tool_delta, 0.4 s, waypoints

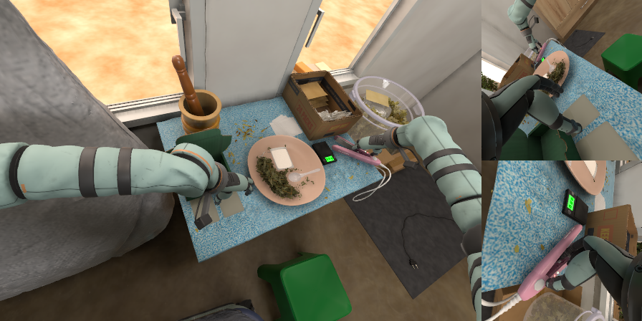R 516 515 380, 43 88 19, -86 34 39, 30, tips 11 9 104, 13 66 105, 5 37 62. L 52 476 177, 0 100 -1, -92 0 -40, 67, tips 13 1 105, 18 -79 105, 4 -79 106. Base. Head -17 30. Camera 536, 13 85 51, 99 -15 0

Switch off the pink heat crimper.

R503498504503500498485t502513499i501489499m500500498 L499500500t500500500i500500501m500500500 B500500500
